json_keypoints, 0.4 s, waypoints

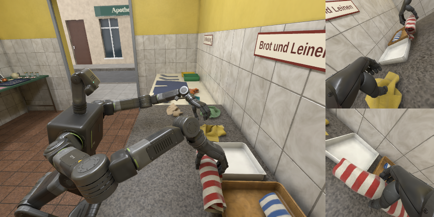R 665 -287 135, 0 0 -100, 100 -2 0, 61, tips 18 -2 124, 21 74 126, 4 73 126, -13 71 121, -28 69 109. L 742 158 110, 24 -35 -91, -51 75 -42, 50, tips 15 -14 125, 21 -80 126, 4 -79 126, -13 -80 121, -28 -82 109. Base. Camera 478 -760 604, 1 91 -41, 100 -3 -3
{"right": {"points": [665.1, -287.0, 254.9, 624.4, -286.5, 134.9, 705.6, -288.1, 134.9], "thumb": [17.7, -2.3, 124.0], "index": [21.0, 74.5, 125.6], "middle": [3.8, 73.4, 126.1], "ring": [-12.6, 71.4, 121.5], "little": [-27.5, 68.7, 109.3]}, "left": {"points": [714.0, 200.3, 219.0, 724.5, 184.2, 95.5, 760.1, 131.8, 125.2], "thumb": [15.0, -14.4, 124.6], "index": [21.0, -79.5, 125.7], "middle": [3.9, -79.2, 125.6], "ring": [-12.9, -79.9, 121.2], "little": [-27.6, -81.8, 109.4]}, "base": [0.0, 0.0, 0.000]}

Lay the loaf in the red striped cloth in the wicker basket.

{"right": {"points": [664.5, -287.5, 255.6, 631.4, -287.3, 135.6, 697.6, -288.6, 135.6], "thumb": [15.7, 14.4, 124.9], "index": [20.7, 65.3, 124.5], "middle": [4.4, 67.8, 124.5], "ring": [-12.9, 68.8, 121.7], "little": [-27.5, 68.4, 108.9]}, "left": {"points": [713.5, 199.7, 219.5, 724.0, 183.7, 95.9, 759.7, 131.0, 125.8], "thumb": [15.1, -14.2, 124.6], "index": [21.0, -79.7, 125.7], "middle": [3.9, -79.2, 125.5], "ring": [-12.8, -80.0, 121.3], "little": [-27.5, -82.0, 109.4]}, "base": [6.0, -16.7, 0.000]}
